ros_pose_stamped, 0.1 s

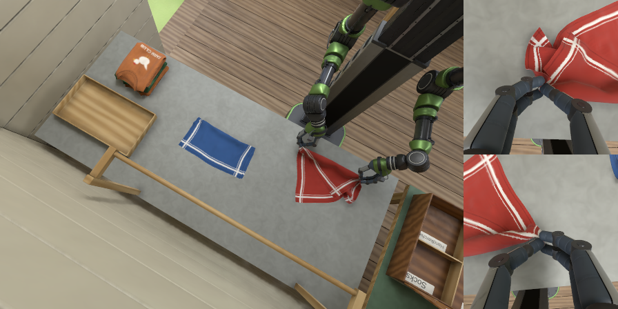R 387 -135 71, 41 -1 -91, -2 -100 0, 0, tips 0 -4 140, 12 6 144, -12 6 144. L 393 189 70, 41 -1 -91, -1 -100 0, 0, tips 0 7 144, 12 -3 145, -12 -2 146. Base. Camera 867 -321 1157, -23 -8 -97, -50 87 5
right_pose: {position: {x: 0.3865, y: -0.1351, z: 0.0711}, orientation: {x: 0.978, y: -0.010, z: 0.208, w: 0.002}}
right_gripper: {position: 0.0000}
right_thumb: {thumb_x: 0.0000, thumb_y: -0.0038, thumb_z: 0.1403}
right_index: {index_x: 0.0115, index_y: 0.0061, index_z: 0.1435}
right_middle: {middle_x: -0.0115, middle_y: 0.0057, middle_z: 0.1436}
left_pose: {position: {x: 0.3932, y: 0.1889, z: 0.0695}, orientation: {x: 0.977, y: -0.007, z: 0.212, w: 0.001}}
left_gripper: {position: 0.0000}
left_thumb: {thumb_x: 0.0000, thumb_y: 0.0070, thumb_z: 0.1440}
left_index: {index_x: 0.0115, index_y: -0.0026, index_z: 0.1454}
left_middle: {middle_x: -0.0115, middle_y: -0.0018, middle_z: 0.1465}
base: {forward: 0.0000, left: 0.0000, turn_left: 0.000}

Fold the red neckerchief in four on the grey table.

right_pose: {position: {x: 0.3583, y: -0.1350, z: 0.0448}, orientation: {x: 0.977, y: -0.010, z: 0.215, w: 0.002}}
right_thumb: {thumb_x: 0.0000, thumb_y: 0.0093, thumb_z: 0.1332}
right_index: {index_x: 0.0115, index_y: -0.0051, index_z: 0.1381}
right_middle: {middle_x: -0.0115, middle_y: -0.0058, middle_z: 0.1381}
left_pose: {position: {x: 0.3649, y: 0.1891, z: 0.0432}, orientation: {x: 0.976, y: -0.007, z: 0.217, w: 0.000}}
left_thumb: {thumb_x: 0.0000, thumb_y: -0.0156, thumb_z: 0.1306}
left_index: {index_x: 0.0115, index_y: 0.0149, index_z: 0.1361}
left_middle: {middle_x: -0.0115, middle_y: 0.0167, middle_z: 0.1353}
base: {forward: 0.0000, left: -0.0001, turn_left: 0.000}
